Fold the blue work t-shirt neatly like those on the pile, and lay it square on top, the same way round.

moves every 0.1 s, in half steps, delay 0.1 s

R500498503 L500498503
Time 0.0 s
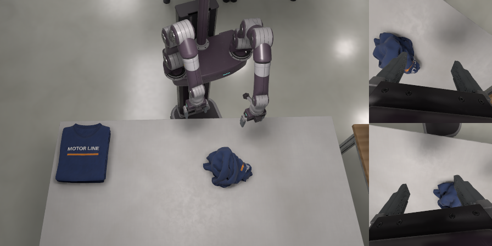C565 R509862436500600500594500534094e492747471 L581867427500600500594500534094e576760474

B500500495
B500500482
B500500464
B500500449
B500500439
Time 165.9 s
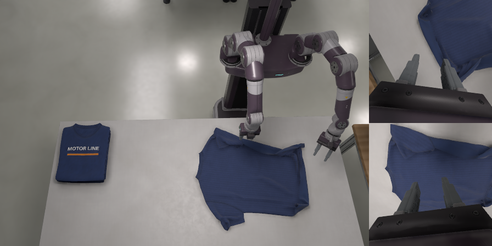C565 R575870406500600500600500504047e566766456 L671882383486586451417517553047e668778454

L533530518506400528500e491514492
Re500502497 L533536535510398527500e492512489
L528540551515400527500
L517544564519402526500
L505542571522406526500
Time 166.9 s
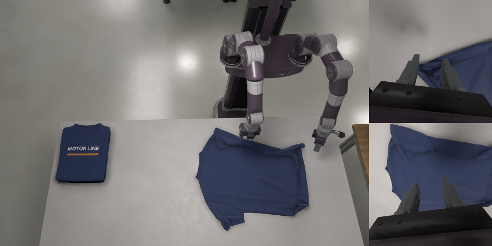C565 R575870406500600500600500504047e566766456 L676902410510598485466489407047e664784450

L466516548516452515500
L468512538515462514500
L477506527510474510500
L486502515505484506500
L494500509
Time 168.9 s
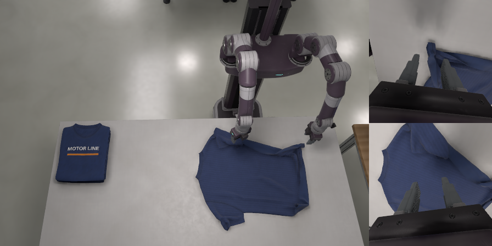C565 R565882408500600500586500550047e561771452 L668905420500600500503500400047e663785449

R473528507498464501500
R473528510498464501500
R473528510500464500500
R474528509500464500500
R474528509500464500500
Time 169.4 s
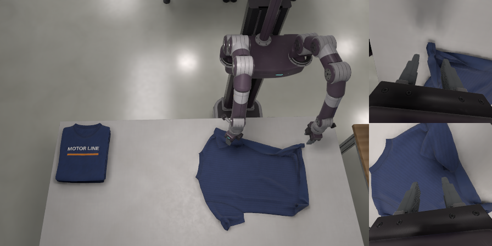C565 R558890410500600500565500576047e557775449 L668905420500600500503500400047e663785449

R473528507498464501500
R474530509498466501500
R474530509500464500500
R474528509500464500500
R474528509498464501500
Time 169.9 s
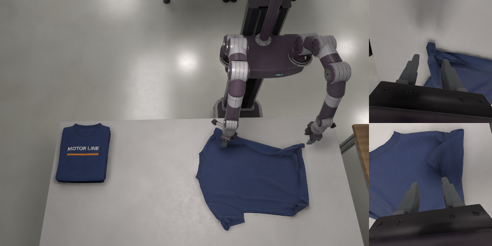C565 R551899412500600501533499594047e552782446 L668905420500600500503500400047e663785449

R473528507498464501500
R474528509500466500500
R479522505500470500500
R483518507500476500500
R489510506498484501500
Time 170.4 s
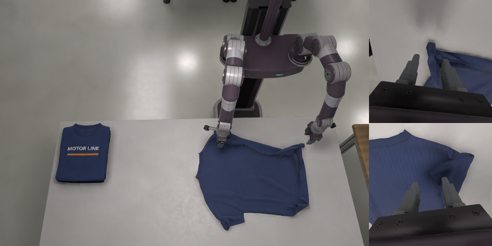C565 R544907413500600501503499600047e547788444 L668905420500600500503500400047e663785449

R494506505498492501500
R497502502
R498500501500498500500
hold
hold
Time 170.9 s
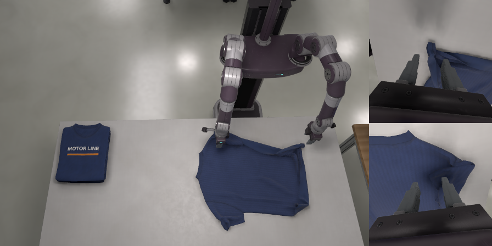C565 R543908414500600500497500600047e547788444 L668905420500600500503500400047e663785449

R501500502 L500502503
R502506503 L501508502
R505514504 L501516502
R507522502 L501524502
R510530503 L503534500
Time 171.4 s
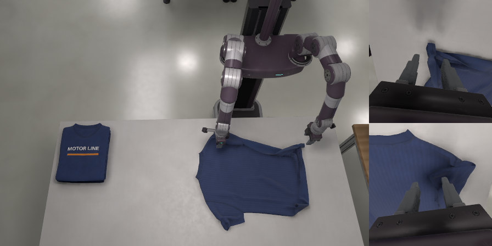C565 R543910414500600500497500600047e547790443 L668907420500600500503500400047e663787449

R511536504500500500497 L506542501
R512538506 L504546502
R512540506 L504546502
R512540506 L503546500
R511538504 L504544502
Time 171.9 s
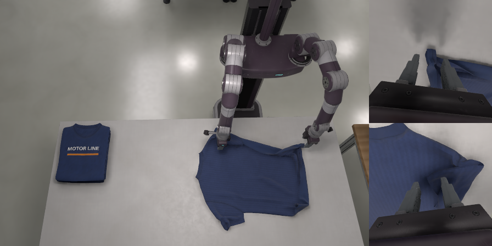C565 R547921414500600501497499600044e549800440 L669920419500600500503500400047e665799445

R508532504 L504538502
R508526504 L503528500
R505516504 L501518502
R504508502 L500510503
hold
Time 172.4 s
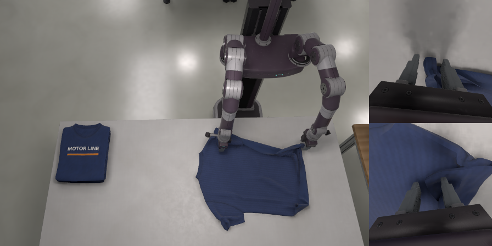C565 R549928415500600501497499600044e550805439 L670928419500600500503500400047e666806444

R500500503 L500500500
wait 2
L500498503
L500500503
L500502503
L500504503
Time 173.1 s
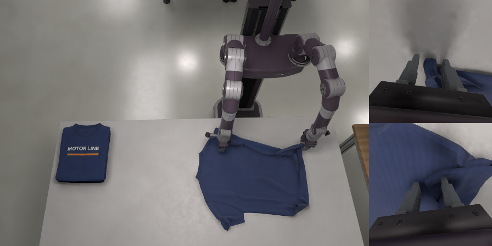C565 R549929415500600500497500600044e550806439 L670929419500600500503500400047e666807443

L500506503
L500506500
L500504500
L500502503
L500504503
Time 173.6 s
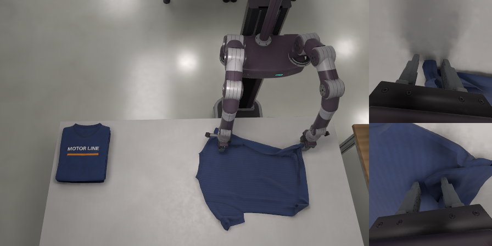C565 R549929415500600500497500600044e550806439 L670931419500600500503500400047e666808443

hold
hold
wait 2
R501502502
R501504502
R500504500
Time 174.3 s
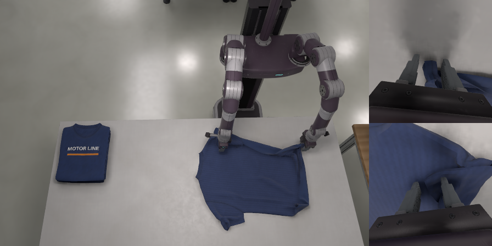C565 R549929415500600500497500600044e550807439 L670932419500600500503500400047e666809443

R498504501
R500504503
R500506503
R500506503
R500504503
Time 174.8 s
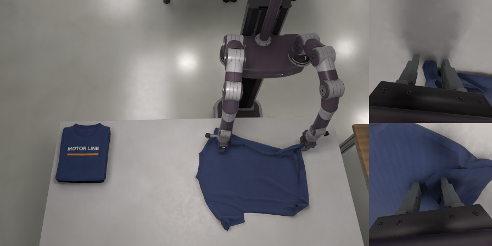C565 R549931415500600500497500600044e550808438 L670932419500600500503500400047e666809443

R501504502
R500498503500500500497
hold
hold
R500500500500500500509
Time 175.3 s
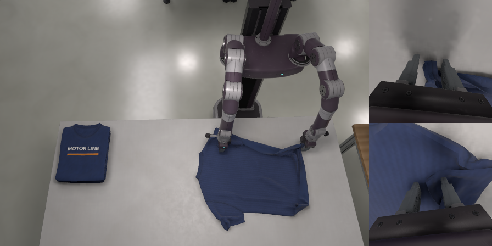C565 R549931415500600501497499600044e550808438 L670932419500600500503500400047e666809443

hold
hold
hold
R501498502497500500496 L500498503500500500494
hold
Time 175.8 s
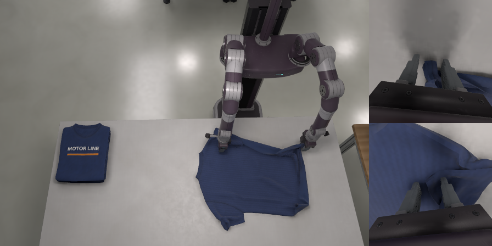C565 R549931415500600501497499600042e550808438 L670932419500600500503500400047e666809443

hold
hold
L500498500
hold
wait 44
R498500501500500500496 L500498503500500500496
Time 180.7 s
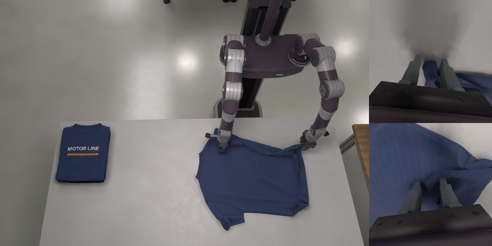C565 R549931415500600500497500600039e550808438 L670931419500600500503500400041e666809443

hold
hold
hold
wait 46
R500498503500500500496 L500498500500500500496
hold
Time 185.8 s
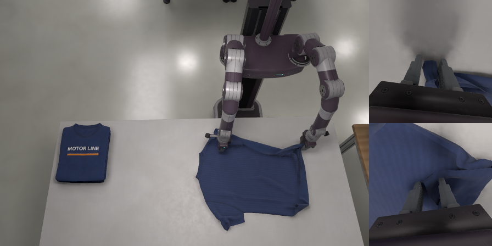C565 R549931415500600500497500600031e550808438 L670931419500600500503500400033e666809443

hold
L500498503
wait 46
R500500500500500500496 L500500503500500500496
hold
hold
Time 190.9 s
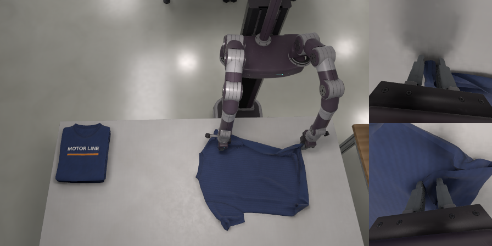C565 R549931415500600500497500600027e550808438 L670932419500600500503500400029e666809443

L500498500
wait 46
R500498503498500501496 L500498503500500500496
hold
hold
hold
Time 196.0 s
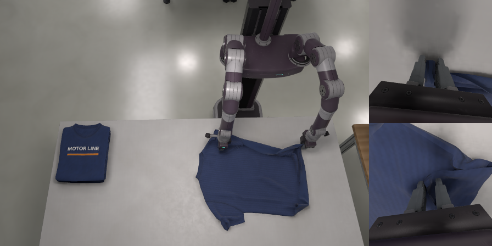C565 R549931415499600500497500600023e550808438 L670932419500600500503500400025e666809443

hold
hold
R501500502499500498496 L500498500500500500496
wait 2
L500498503
R498498501500500500496 L500498503497500500496
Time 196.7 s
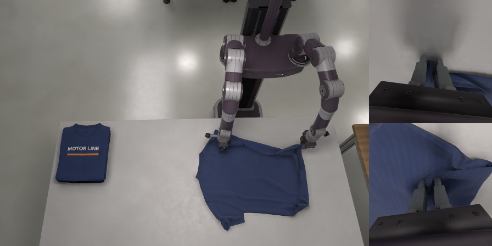C565 R549931415500600500497500600019e550808439 L670932419500600501503501400021e666809443

hold
L500498503500500500500
hold
hold
hold
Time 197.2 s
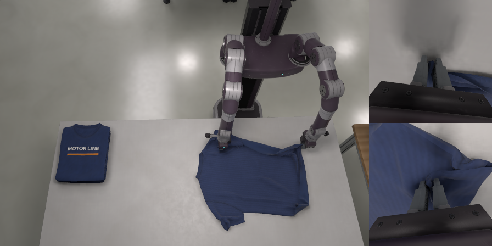C565 R549931415500600500497500600015e550808439 L670931419500600500503500400017e666809443

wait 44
R501500502500500500496 L500498500500500500496
hold
hold
hold
L500498503
hold
hold
hold
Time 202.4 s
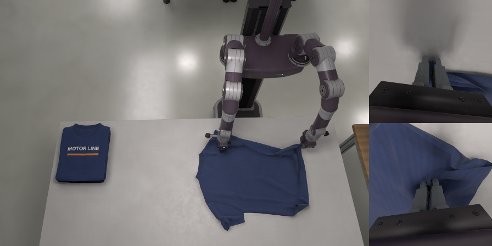C565 R549931415500600500497500600011e550808438 L670931419500600500503500400013e666809443

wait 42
R498498501500500500497 L501500502500500500497
L501500502500500500505
L498498501
hold
R500500503
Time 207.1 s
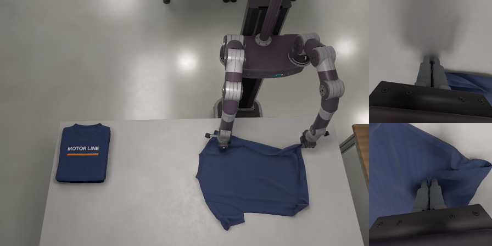C565 R549931415500600500497500600007e550808438 L670932419500600500503500400008e666809443

hold
R501500502500500500497 L501498502500500500497
hold
R500498503500500500504
hold
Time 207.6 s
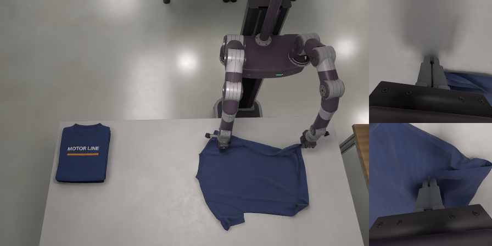C565 R549931415500600500497500600004e550808438 L670931419500600500503500400007e666809443

R498500501500500500495
hold
hold
hold
hold
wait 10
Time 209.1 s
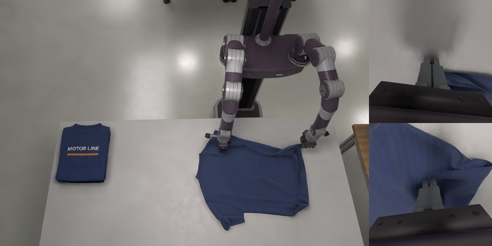C565 R549931415500600500497500600002e550808438 L670931419500600500503500400006e666809443

hold
hold
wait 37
R501494504 L501496504
R502488506 L502494506
R504480512 L504488509
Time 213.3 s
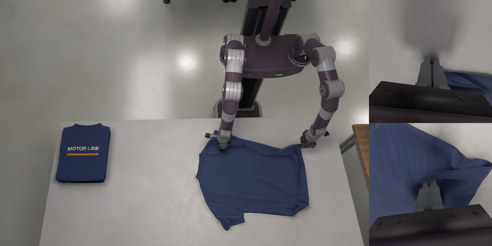C565 R549930415500600500497500600002e550807439 L670931419500600500503500400006e666808443

R505470516 L508482514
R507460522500502500500 L511476519
R509452528 L514474522
R511452532 L515474524
R512454536 L513476528
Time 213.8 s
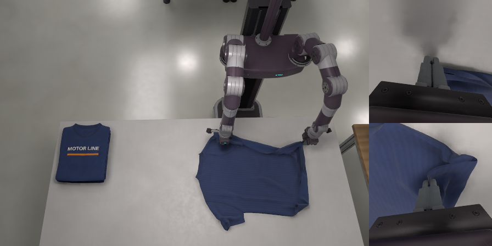C565 R550922420500600500497500600002e551799441 L672927423500600500503500400006e668803445

R513458538503500500500 L511478532
R514458539507500500500 L511478532
R516458543510500500500 L509480533
R517458547512500499500 L509480536
R518460549512500499500 L507480537
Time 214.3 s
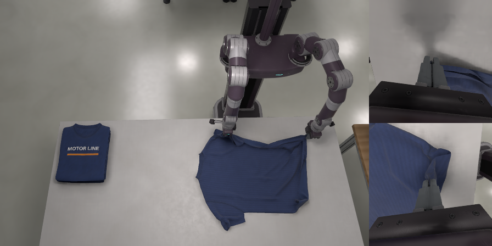C565 R554911429500600503498497600002e554787446 L675921430500600500503500400006e671797448

R520462550510500500500 L507480540
R518468551510500500500 L504484542
R516472553512500499500 L504486542
R512478553513500501500 L502492543
R509486553513500501500 L499494543
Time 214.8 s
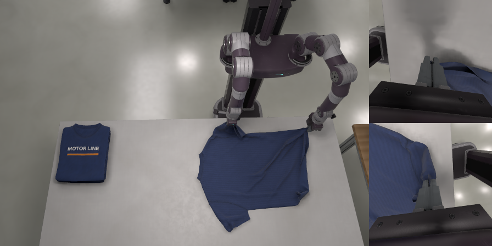C565 R559902443500599512497488599002e558777451 L677917441500600500503500400006e673791452

R507492557512500499500 L496496545
R504492556512500499500 L496498545
R501494559513500501500 L494500549
R499496563513500501500e504500502 L494500552e512500503
R497496564513500501500 L492500553
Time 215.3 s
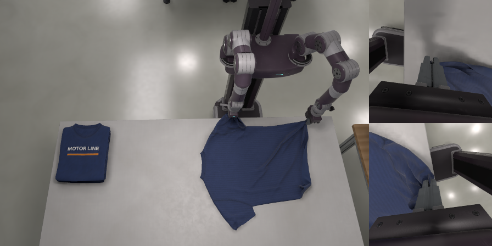C565 R560900457499597523498477597002e560775453 L677917452500600500503500400006e676790456

R496496562513500501500 L491502552
R495496554510500500500 L492504546
R496496545509500498500 L491502539
R495498531507500500500 L493502528
R497500520 L495500516
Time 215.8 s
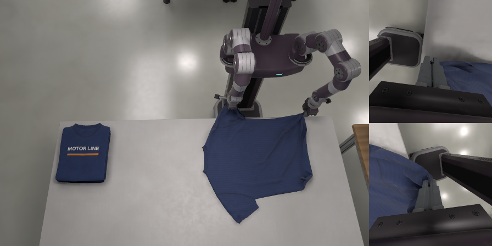C565 R560899472499595532498468595002e559776454 L675917465500600500503500400006e678791457

hold
R500498503
hold
hold
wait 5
L500498497 B498500500
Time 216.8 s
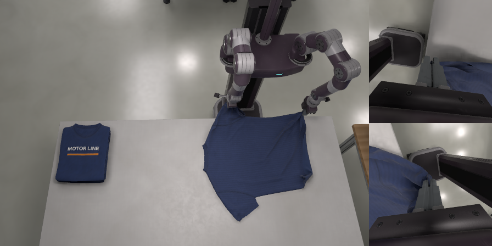C565 R559899474499594533498467594002e559776454 L674918466500600500503500400006e678791457

L500498493 B496500500
L499498488 B493500500
L500498483 B490500500
L501498477498500501500 B488500500
L501498474 B486500500
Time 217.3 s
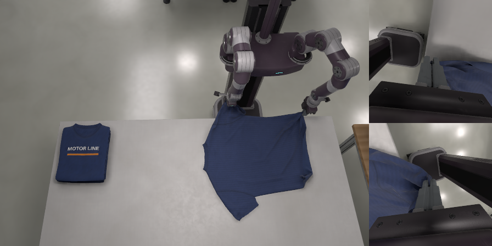C565 R559899478499594533498467594002e559776458 L674918466500600500503500400006e677791460

L500500473 B485500500
L500500473 B485500500
L501498472 B485500500
L501498472 B486500500
L501498477 B488500500
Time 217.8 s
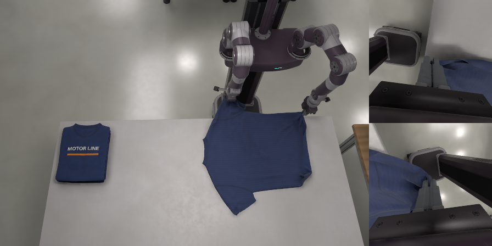C565 R559899485499594533498467594002e559776465 L674918466500600500503500400006e675791466

L500498483 B490500500
L501498487 B492500500
L498498491 B495500499
hold
hold
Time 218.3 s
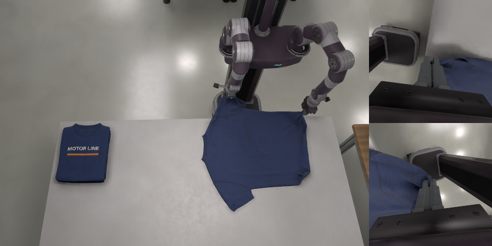C565 R559899489499594533498467594002e559776469 L674918466500600500503500400006e674791469

hold
hold
hold
hold
hold
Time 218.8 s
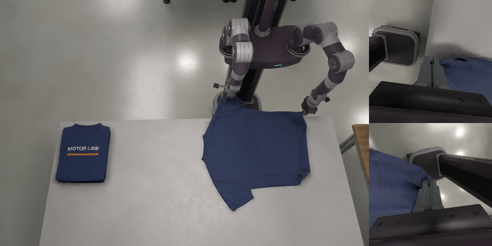C565 R559899489499594533498467594002e559776469 L674918466500600500503500400006e674791469

hold
hold
R499496496 L500498500
R502494489 L499496498
R503490478497500500500 L499494496
R502488466494500499500 L502492493
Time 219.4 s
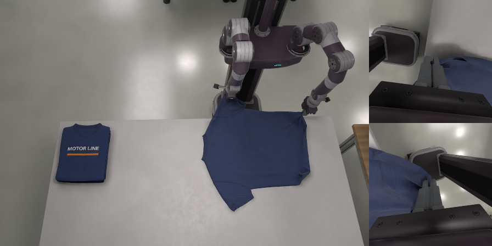C565 R559898486499595533498467594002e559775469 L674917465500600500503500400006e673790469

R503486450493500500500 L504492489
R506486441493500500500 L504492485
R507488435492500499500 L503492483
R505492436492500499500 L504492482
R504496438490500500500 L504494482
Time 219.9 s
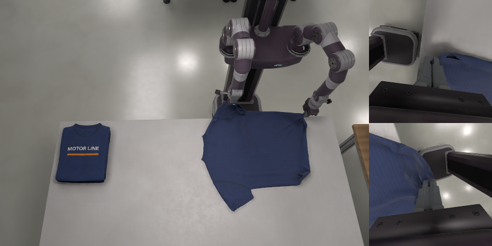C565 R561895471499596526498474596002e560772470 L675915461500600500503500400006e673789468

R505496436490500500500 L503496480
R505500436492500499500 L503498480502500499500
R505502439493500500500 L503500480
R505508439493500500500 L505500479503500500500
R504516438492500499500 L503500478503500500500
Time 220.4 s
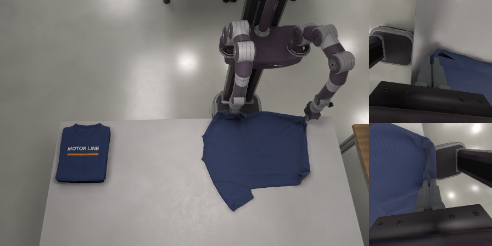C565 R562895454499598520498480598002e561774467 L676915455500600502503502400006e673789465

R504524438492500499500 L502504476504500499500
R503528440490500500500 L502506476504500499500
R503530440490500500500 L503506478503500500500
R503532443492500499500 L503506478503500500500
R502534446493500500500 L503508478504500499500
